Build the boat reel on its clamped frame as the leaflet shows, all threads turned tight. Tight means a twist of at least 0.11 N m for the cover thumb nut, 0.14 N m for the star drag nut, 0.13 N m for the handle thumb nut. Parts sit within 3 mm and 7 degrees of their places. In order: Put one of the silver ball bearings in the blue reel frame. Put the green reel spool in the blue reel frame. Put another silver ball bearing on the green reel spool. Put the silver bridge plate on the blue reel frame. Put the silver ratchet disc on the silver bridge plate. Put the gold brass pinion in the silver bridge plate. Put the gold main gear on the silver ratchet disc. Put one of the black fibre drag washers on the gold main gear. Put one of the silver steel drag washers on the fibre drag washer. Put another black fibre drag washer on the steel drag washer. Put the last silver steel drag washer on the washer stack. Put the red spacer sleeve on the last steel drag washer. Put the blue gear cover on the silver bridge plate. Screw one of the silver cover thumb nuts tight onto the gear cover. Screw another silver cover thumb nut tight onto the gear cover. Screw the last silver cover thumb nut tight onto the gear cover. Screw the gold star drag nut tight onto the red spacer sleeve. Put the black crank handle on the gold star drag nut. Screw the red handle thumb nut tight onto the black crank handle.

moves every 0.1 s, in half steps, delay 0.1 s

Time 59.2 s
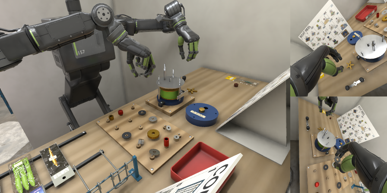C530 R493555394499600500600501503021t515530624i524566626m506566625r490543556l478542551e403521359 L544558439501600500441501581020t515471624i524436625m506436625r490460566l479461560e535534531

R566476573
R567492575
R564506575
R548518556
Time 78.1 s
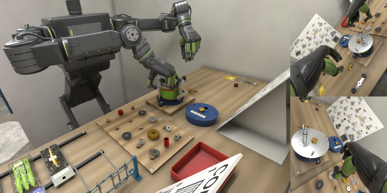C530 R511574383500600500598500481032t516515608i516579609m506543574r490540566l479539559e415528364 L543558439500600500472500596020t515471624i524436625m506436625r490460566l479461560e534533534

R464548413500512500500
R465548414500512500500
R467546420499510498500
R473536436499508498500
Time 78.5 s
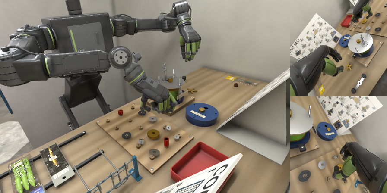C530 R504585364500600500596500472032t516515608i516579609m506543574r490540566l479539559e405534360 L543558439500600500472500596020t515471624i524436625m506436625r490460566l479461560e534533534

R481524457500506500500
R489510478
R495502494
hold
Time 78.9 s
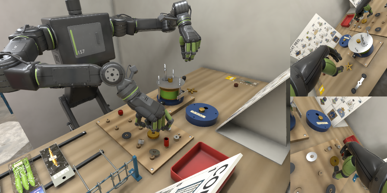C530 R500591354500600500595500468032t516515608i516579609m506543574r490540566l479539559e401537359 L543558439500600500472500596020t515471624i524436625m506436625r490460566l479461560e534533534

hold
hold
R496518501
R494536502
R496538501
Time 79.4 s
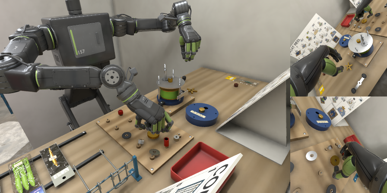C530 R499595353500600500595500468032t516515608i516579609m506543574r490540566l479539559e401538359 L544558439500600500472500596020t515471624i524436625m506436625r490460566l479461560e534533534

R497526500500500497500
R498512501
hold
hold
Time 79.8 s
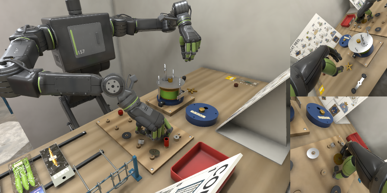C530 R500599353501600500595499468032t516515608i516579609m506543574r490540566l479539559e401541360 L544558439499600500472500596020t515471624i524436625m506436625r490460566l479461560e534533534

R496498501
hold
Rt501504498i501495499
Rt501505498
hold
Rt500505500i500495500
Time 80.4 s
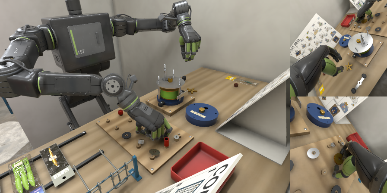C530 R499600354501600500595499468027t516518607i516575608m506543574r490540566l479539559e401541360 L544558439500600500472500596020t515471624i524436625m506436625r490460566l479461560e534533534

Rt500504500i500495500
Ri500497500
Rt500500499i500498498
Rt500502499i501496498m500500497r500500498l500500498
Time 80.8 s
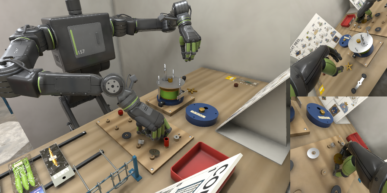C530 R499599354501600500595499468022t516521607i516572608m506543574r490540566l479539559e401541360 L544558439500600500472500596020t515471624i524436625m506436625r490460566l479461560e534533534

Rt500504499i501495498r500500497
R497490500m500500497l501500497
R498482501t501506499i501494499m500500497r500500497
R498478501m500500497r500500497l501501498
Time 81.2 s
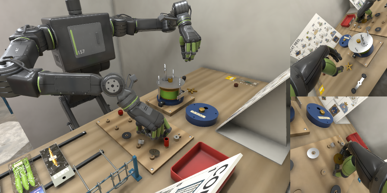C530 R499599353501600500595499468022t516521607i517571607m506544571r490540563l479539557e400541360 L544558439499600500472500596020t515471624i524436625m506436625r490460566l479461560e534533534

R497478500m500500497l500500498
R497478500m500500497r500500497l500500498
R497478500
Ri501494498m500500497r500501497l500501498
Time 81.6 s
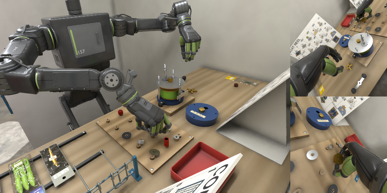C530 R499595354501600500595499468022t517521607i517571608m506544567r490540560l479540554e400539359 L544558439500600500472500596020t515471624i524436625m506436625r490460566l479461560e534533534

hold
hold
R502476513m500501498r500501499l500501498
R507452530500498500500
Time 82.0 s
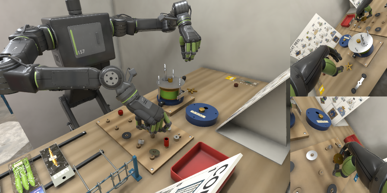C530 R499593354500600500595500468021t517521607i517571608m506544564r490541558l478541553e400538359 L544558439500600500472500596020t515471624i524436625m506436625r490460566l479461560e534533534

R510430547500496500500
R511418556500494500500r499501499
R515408561500492500500
R514410564500492500500
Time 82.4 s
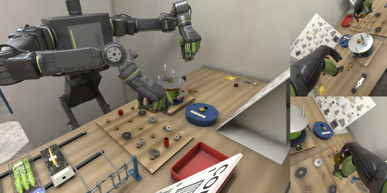C530 R502578364501600500596499471022t517521607i517571608m506545563r490542556l478542551e403532359 L544558439499600500472500596020t515471624i524436625m506436625r490460566l479461560e534533534

R515416568501494502500
R517424574501494502500
R521434586500492500500
R522452595500492500500
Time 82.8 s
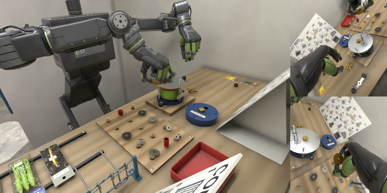C530 R507561380500600500597500476022t517521607i517571608m506545563r490542556l478542551e409522362 L544558439499600500472500596020t515471624i524436625m506436625r490460566l479461560e534533534

R524472601500494500500
R525490603500494500500
R525502603500494500500
R522508595500494500500
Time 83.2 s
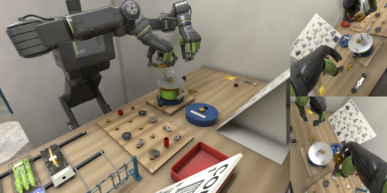C530 R513556402500600500598500481022t517521607i517571608m506545563r490542556l478542551e420517368 L544558439499600500472500596020t515471624i524436625m506436625r490460566l479461560e534533534

R517510574500494500500
R510510552
R503506525
hold
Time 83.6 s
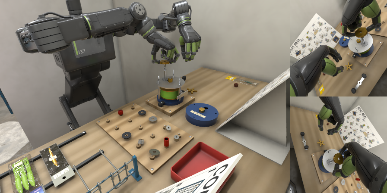C530 R517559416500600500599500484022t517521607i517571608m506545563r490542556l478542551e430517376 L544558439499600500472500596020t515471624i524436625m506436625r490460566l479461560e534533534

R497498500
hold
hold
R499514498
R499528496
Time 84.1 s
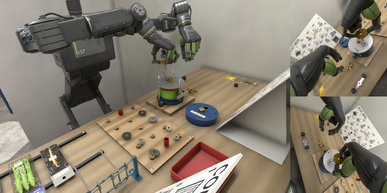C530 R517559416500600500599500484022t517521607i517571608m506545563r490542556l478542551e430517376 L543558439500600500472500596020t515471624i524436625m506436625r490460566l479461560e534533534

R499530496
R497524500
R496514501
hold
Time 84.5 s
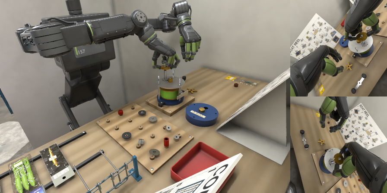C530 R517565416500600500599500484022t517521606i517571608m506545563r490542556l478542551e430520375 L544558439500600500472500596020t515471624i524436625m506436625r490460566l479461560e534533534

hold
hold
R497512500
R497530500
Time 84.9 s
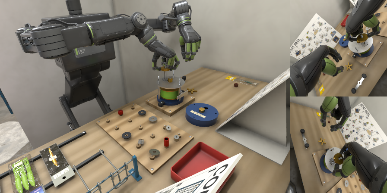C530 R517566416500600500599500484022t517521607i517571608m506545563r490542556l478542551e430521375 L544558439499600500472500596020t515471624i524436625m506436625r490460566l479461560e534533534

R497540500
R497540500
R497530500
R498520501
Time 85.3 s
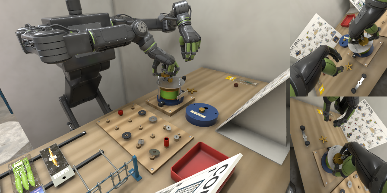C530 R517574416500600500599500484022t517521607i517571608m506545563r490542556l478542551e430525375 L544558439500600500472500596020t515471624i524436625m506436625r490460566l479461560e534533534

R498508501
hold
hold
Rt500503499i500497499
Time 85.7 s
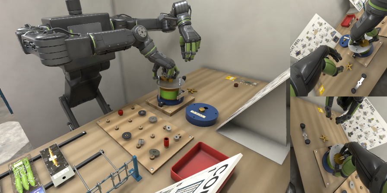C530 R517577416500600500599500484022t517521607i517571608m506545563r490542556l478542551e430527375 L543558439500600500472500596020t515471624i524436625m506436625r490460566l479461560e534533534

Rt500501500i500499500
Rt500498500i500502500
Rt498496500i500504500
Rt498493501i499507500m500500502r500499502l500499501
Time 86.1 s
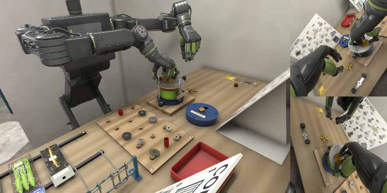C530 R517577416500600500599500484024t517520607i517573608m506545563r490542556l478542551e430527375 L544558439500600500472500596020t515471624i524436625m506436625r490460566l479461560e534533534

Rm500497505r501497503l501497503
Rt500498500m500499509r500499506l501498505
Rt499501500r500500504
R497488500t499501499m500500507r500500503l500500502
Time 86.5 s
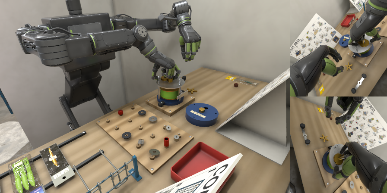C530 R517577416500600500599500484031t515515608i516579608m506543570r490540561l479539555e430527375 L544558439499600500472500596020t515471624i524436625m506436625r490460566l479461560e534533534

R497466500t500501499m500500504r500500502l500500502
R497440500m500501503r500500502
R497420500t501500500m500501500r500500502
R497420500r500500502l501500502
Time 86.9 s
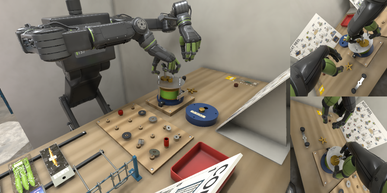C530 R517568416500600500599500484030t515516607i516579608m506543575r490540564l478539557e430523375 L544558439499600500472500596020t515471624i524436625m506436625r490460566l479461560e534533534

R496432501r500500502
R496458501
R497482500i500499500l500500501
hold
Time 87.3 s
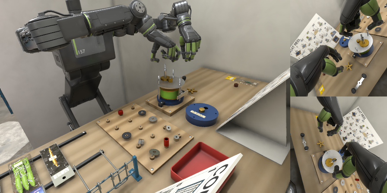C530 R517556416500600500599500484031t516516607i516579608m506544574r490540566l479539559e430515376 L544558439500600500472500596020t515471624i524436625m506436625r490460566l479461560e534533534

hold
hold
R480496482t500502500i500499500
R460498462t500504499i500496499m500500498r500500498l500500498
R443502442t500501500i500499500m499500500r500499500l501500500
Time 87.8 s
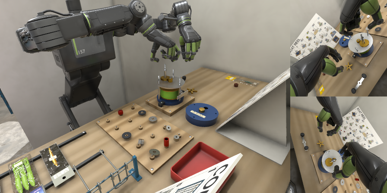C530 R516556415500600500599500484030t516516607i516578608m506544574r490540566l479539560e429515375 L544558439499600500472500596020t515471624i524436625m506436625r490460566l479461560e534533534

R432512431t501504499i501496499m500500499r500500499l500500499
R432534431t501500500i500499500m500500501r500500501l500500501
R440558437500498500500i499500500
R452578451i500501500
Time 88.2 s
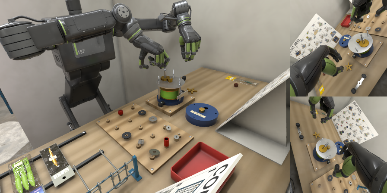C530 R503560401500600500599499484024t516520606i517574607m506544573r490540565l479539559e414519364 L543558439500600500472500596020t515471624i524436625m506436625r490460566l479461560e534533534

R461588459i500501500
R465592466
R468588469
R474568477
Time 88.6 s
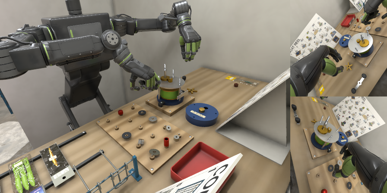C530 R494579391500600500599500485026t517519606i516575607m506544574r490540566l478539559e402529359 L544558439499600500472500596020t515471624i524436625m506436625r490460566l479461560e534533534

R481548484
R491524491
R495506496
hold
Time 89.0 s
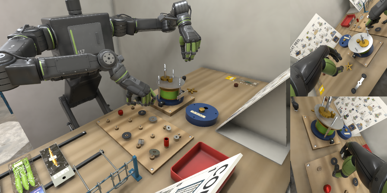C530 R490590387500600500599500485026t517519606i516575607m506544574r490540566l478539559e397536358 L543558439500600500472500596020t515471624i524436625m506436625r490460566l479461560e534533534

hold
hold
R499512498
R498528497
R498534497
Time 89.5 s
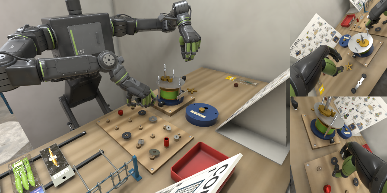C530 R490592387500600500599500485026t517519606i516575607m506544574r490540566l478539559e397536358 L544558439500600500472500596020t515471624i524436625m506436625r490460566l479461560e534533534

R497530500
R497524500
R497518500
hold
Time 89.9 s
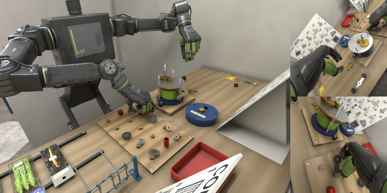C530 R490599386500600500599500485026t517519606i516575607m506544574r490540566l478539559e397540358 L544558439500600500472500596020t515471624i524436625m506436625r490460566l479461560e534533534

hold
hold
Rt500505500i500495500
hold
Ri500495500
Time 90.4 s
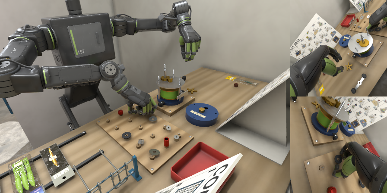C530 R490600386500600500599500485023t517521607i517573607m506544574r490540566l478539559e397541359 L544558439500600500472500596020t515471624i524436625m506436625r490460566l479461560e534533534

Ri500495500
Ri500495500
Rt501502500i501495500
Rt501503500i501495500
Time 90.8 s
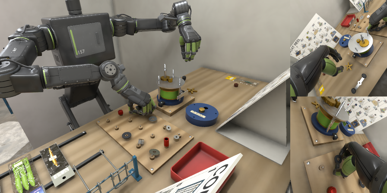C530 R490599386500600500599500485017t517524607i517567608m506544574r490540566l478539559e397541359 L544558439500600500472500596020t515471624i524436625m506436625r490460566l479461560e534533534

Rt500500499i500499500
Rt500503499i500497499m500500498r500500498l500500498
Ri500497498m500500497r500500497l501500497
R497496500t500504499i501496498m500500497
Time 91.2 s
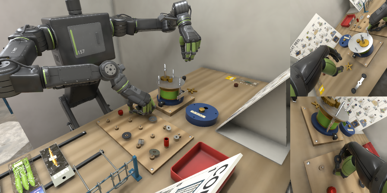C530 R490599386500600500599500485015t517525606i517566608m506544573r490540565l478539558e397541359 L544558439500600500472500596020t515471624i524436625m506436625r490460566l479461560e534533534

R497488500m500500497r500500497l501501497
R498482501m500500497r500500497
R498478501m500500497l500500498
R498478501m500500497r500500497l500500498
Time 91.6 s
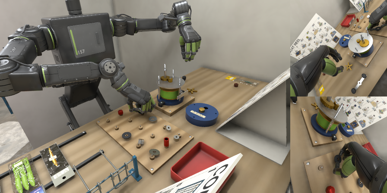C530 R490597386500600500599500485014t517526607i518566608m506544569r490540561l479540555e397540358 L544558439499600500472500596020t515471624i524436625m506436625r490460566l479461560e534533534

R496480501
R496486501m500500497r500501498l500501498
R497492500
hold
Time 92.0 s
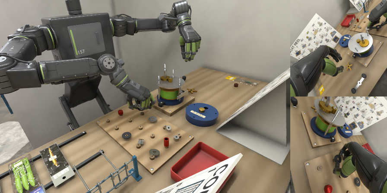C530 R490594387500600500599500485014t517526607i518566608m506544566r490540558l479540553e397538358 L543558439500600500472500596020t515471624i524436625m506436625r490460566l479461560e534533534

Rm500501499r500501499l500501500
hold
R501486504
R505466511
R513444518
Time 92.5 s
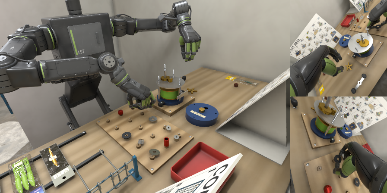C530 R490592387500600500599500485014t517526607i518566608m506545564r490542558l478541552e397537358 L543558439500600500472500596020t515471624i524436625m506436625r490460566l479461560e534533534

R518424521
R522412526
R523406528
R526406533
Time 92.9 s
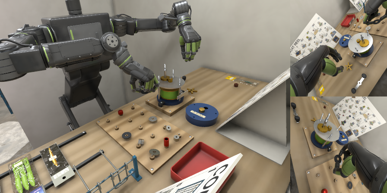C530 R495575392500600500599500485014t517526607i518566608m506545564r490542558l478541552e403529359 L544558439500600500472500596020t515471624i524436625m506436625r490460566l479461560e534533534

R529412536
R537422545
R547440555
R554464564
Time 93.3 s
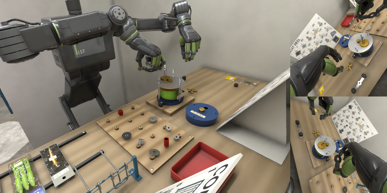C530 R503558401500600500599500485014t517526607i518566608m506545564r490542558l478541552e412519363 L543558439500600500472500596020t515471624i524436625m506436625r490460566l479461560e534533534

R557488568
R550504558
R535512541
R518512524
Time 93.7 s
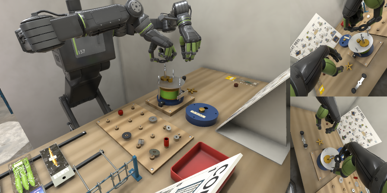C530 R515556414500600500599500485014t517526607i518566608m506545564r490542558l478541552e427515373 L544558439499600500472500596020t515471624i524436625m506436625r490460566l479461560e534533534

R504506509
hold
hold
hold
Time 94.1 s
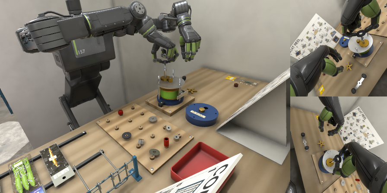C530 R517557416500600500599500485014t517526607i518566608m506545564r490542558l478541552e430516376 L543558439500600500472500596020t515471624i524436625m506436625r490460566l479461560e535533534

hold
R497514500
R498532497
R498534497
R497526500
R497514502
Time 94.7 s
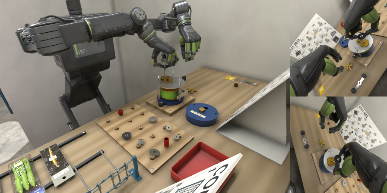C530 R517563416500600500599500485014t517526607i518566608m506545564r490542558l478541552e430519375 L544558439500600500472500596020t515471624i524436625m506436625r490460566l479461560e534533534

hold
hold
hold
R497512500
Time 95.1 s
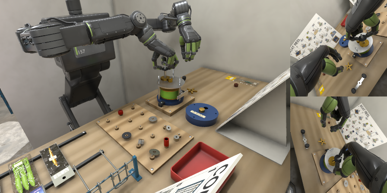C530 R517565416500600500599500485014t517526607i518566608m506545564r490542558l478541552e430520375 L544558439500600500472500596020t515471624i524436625m506436625r490460566l479461560e534533534

R497526500
R497532500
R497540500
R499542498
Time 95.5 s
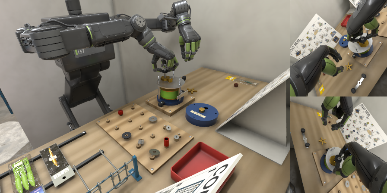C530 R517570416500600500599500485014t517527606i518566607m506545564r490542558l478541552e430522375 L543558439500600500472500596020t515471624i524436625m506436625r490460566l479461560e534533534

R500516500
R496504501
hold
R497498500
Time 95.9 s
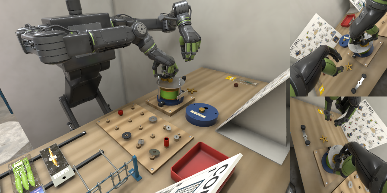C530 R517574416500600500599500485014t517526606i518566608m506545564r490542558l478541552e430525375 L544558439499600500472500596020t515471624i524436625m506436625r490460566l479461560e534533534

hold
Ri500496499r500501500
Rt500501500i500499500r500501500
Rt500499500i500501500r500499500
Rt500496500i500503500r500499500
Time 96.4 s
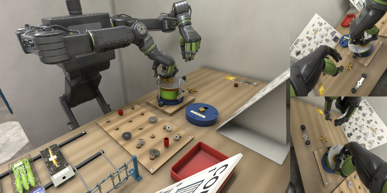C530 R517574416500600500599500485014t517526607i517566608m506545564r490542558l478541552e430525375 L544558439500600500472500596020t515471624i524436625m506436625r490460566l479461560e534533534

Rt500494501i500505500
Rt499494501i499508500m500499504r500500503l500498502
Rt499496500m500500506r500500504l500499504
Rm500500506r500499503
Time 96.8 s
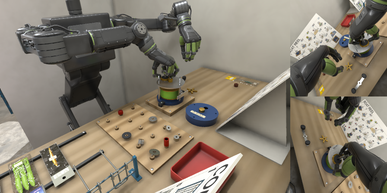C530 R517574416500600500599500485022t517521607i517571608m506544565r491541558l478541553e430525375 L544558439500600500472500596020t515471624i524436625m506436625r490460566l479461560e534533534

R497494500t500500499m500500506r500500502l500500503
R497478500r500500502
R497458500i500499500l500500502
R497440502m500500501r499500502
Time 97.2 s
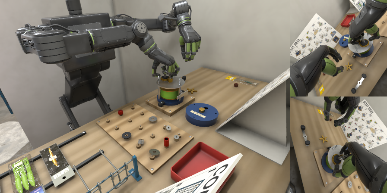C530 R517572416500600500599500485026t516519607i517575608m506544573r491541562l478540557e430524375 L544558439499600500472500596020t515471624i524436625m506436625r490460566l479461560e534533534

R497428502r499500502
R497436500r500500502
R497450500l501499501
R497474500r500499501
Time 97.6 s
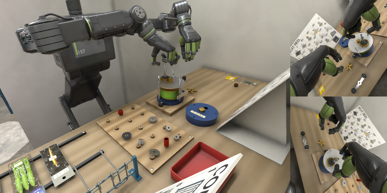C530 R517559416500600500599500485025t516519606i517574608m506544574r490541565l478540558e430517376 L543558439500600500472500596020t515471624i524436625m506436625r490460566l479461560e534533534

R497490500
R497498500500502500500r500500501
hold
hold
